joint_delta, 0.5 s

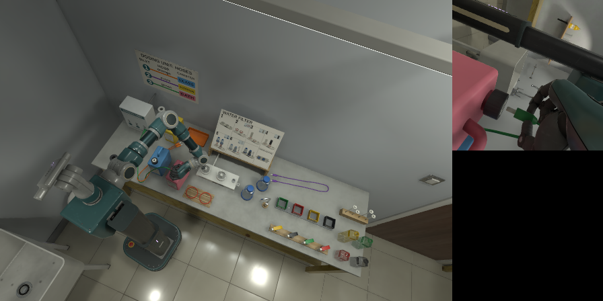R joints -21 92 -113 94 35 98 -115, -31 -364 230, 90 28 -34, -29 96 0, 1, tips 18 37 105, 19 60 107, 7 45 63, -10 43 56, -22 42 51. Torso joints 848. Base. Camera -491 28 1631, 15 -44 -88, -87 -48 9

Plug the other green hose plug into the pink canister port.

R503489504489506494508499t504521486i504479486m500500500r499500501l500500500 B500500500
